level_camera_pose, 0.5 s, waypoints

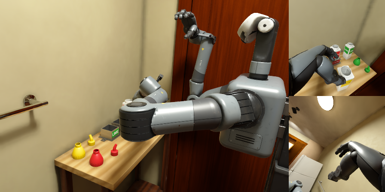R 176 -52 927, -47 32 -82, -27 -94 -21, 68, tips 17 4 124, 27 89 125, 6 89 125, -16 89 121. L 30 334 1008, 40 75 54, 80 0 -59, 69, tips 17 -4 124, 27 -89 125, 6 -90 125, -16 -90 121. Base. Camera 521, 1 28 96, 100 -4 0
R544487482453532418473406479068t500500500i500500500m500500500r500500500 L508583502540575554580500441069t500500500i500500500m500500500r500500500 B500500500

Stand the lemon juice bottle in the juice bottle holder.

R544487482453532418473406479069i500499500 L515601510540575553580500440070
